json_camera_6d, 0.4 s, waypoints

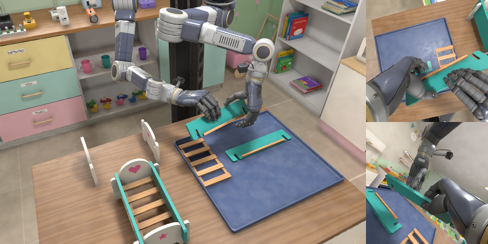R 113 -25 1033, 68 72 11, 55 -42 -72, 4, tips 16 36 124, 20 56 125, 4 54 125, -12 51 122, -28 52 109. L 176 -29 1042, -57 45 68, -47 -86 17, 69, tips 16 -4 125, 21 -89 126, 4 -89 125, -12 -89 122, -27 -89 109. Base. Camera 1609, -1 -77 -64
{"right": {"position": [0.113, -0.025, 1.033], "rotation": [0.477, -0.554, 0.683, 0.551, -0.417, -0.723], "gripper": 0.004, "thumb": [0.016, 0.036, 0.124], "index": [0.020, 0.056, 0.125], "middle": [0.004, 0.054, 0.125], "ring": [-0.012, 0.051, 0.122], "little": [-0.028, 0.052, 0.109]}, "left": {"position": [0.176, -0.029, 1.042], "rotation": [-0.667, 0.226, -0.710, -0.475, -0.863, 0.171], "gripper": 0.069, "thumb": [0.016, -0.004, 0.125], "index": [0.021, -0.089, 0.126], "middle": [0.004, -0.089, 0.125], "ring": [-0.012, -0.089, 0.122], "little": [-0.027, -0.089, 0.109]}, "base": [0.000, 0.000, 0.000]}

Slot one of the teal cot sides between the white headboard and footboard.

{"right": {"position": [0.017, -0.044, 1.024], "rotation": [0.543, -0.617, 0.569, 0.600, -0.189, -0.778], "gripper": 0.000, "thumb": [0.017, 0.054, 0.118], "index": [0.020, 0.048, 0.122], "middle": [0.004, 0.050, 0.123], "ring": [-0.012, 0.050, 0.121], "little": [-0.028, 0.052, 0.109]}, "left": {"position": [0.240, -0.006, 1.073], "rotation": [-0.784, 0.232, -0.575, -0.513, -0.765, 0.390], "gripper": 0.071, "thumb": [0.015, -0.004, 0.125], "index": [0.021, -0.090, 0.125], "middle": [0.004, -0.090, 0.125], "ring": [-0.012, -0.090, 0.122], "little": [-0.027, -0.090, 0.109]}, "base": [0.000, 0.000, 0.000]}
